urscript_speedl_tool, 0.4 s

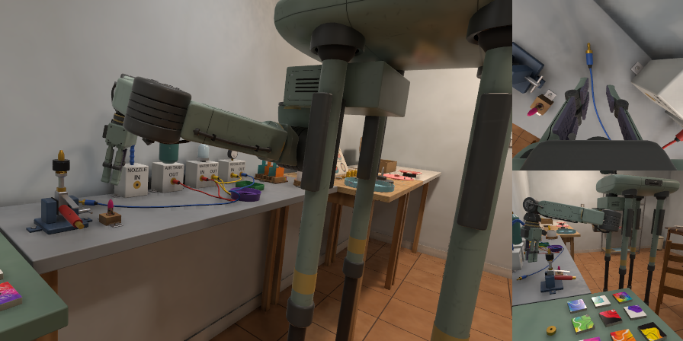R -385 172 827, -18 98 2, -2 -2 100, 30. Base. Camera 259, 1 14 99, 100 -9 0

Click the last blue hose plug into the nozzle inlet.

speedl(in_tool([0.087, -0.039, 0.074, 0.04, -0.01, -0.05]), a=5)
rq_move(192)
set_base([0.000, 0.000, 0.000])
